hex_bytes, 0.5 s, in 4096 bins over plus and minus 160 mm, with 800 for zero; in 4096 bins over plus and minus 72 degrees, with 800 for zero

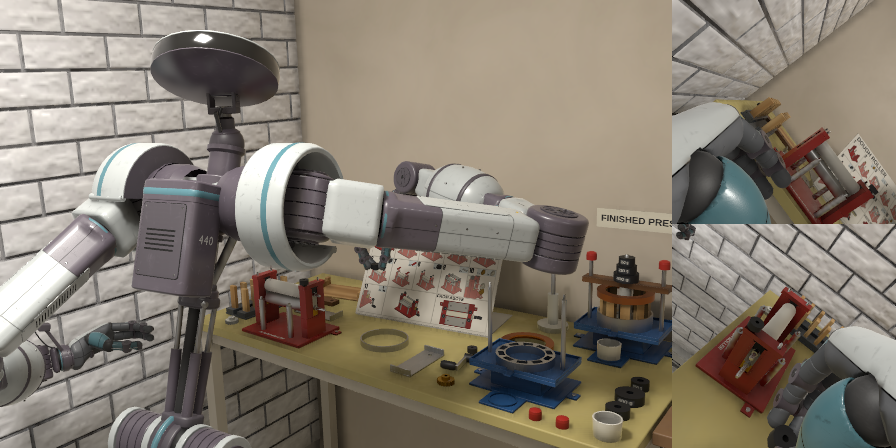R 82 452 1651, 1 100 0, -81 1 59, 17, tips 22 39 153, 33 76 155, 9 76 155. L -521 592 1546, 100 4 -6, -6 3 -100, 60, tips 21 -18 153, 30 -98 155, 6 -98 154. Base. Camera 675, -1 20 98, 100 5 0

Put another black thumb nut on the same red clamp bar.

943E5B8257FD800871FAE8008008008008008008008008008008008008008008007F6800800800800800800800800800800800800
